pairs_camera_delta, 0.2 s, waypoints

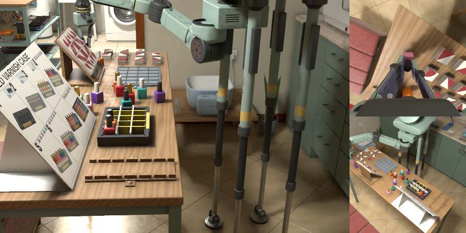R -417 -340 2007, 0 92 40, 86 -20 46, 15. Base. Camera 562, 1 -92 -40

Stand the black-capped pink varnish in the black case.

position x=+7 y=-55 z=-37 rotation rx=+0.0 ry=-0.1 rz=+0.1 grip=-8 | base forward=+0 left=+0 turn_left=+0.0
